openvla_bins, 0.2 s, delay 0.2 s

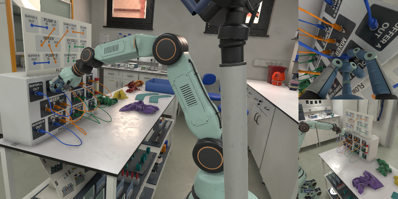R -434 -45 906, -78 52 35, -56 -83 -3, 19, tips 0 28 103, 11 -2 141, -12 -2 142. Base. Camera 455, 8 -96 -25

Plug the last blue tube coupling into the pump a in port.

128 128 128 128 128 128 26 128 128 128 128 128 128 128 128 128 128 128 128
